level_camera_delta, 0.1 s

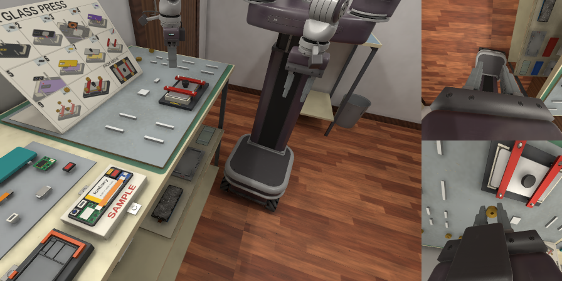R -122 317 758, -1 100 0, 17 0 -99, 25. L 265 304 545, 0 100 1, -90 -1 43, 40. Base. Camera 1253, 4 68 73, 100 -6 0

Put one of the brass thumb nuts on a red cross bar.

R514509480499482499475 L500500500500500500500 B500500500
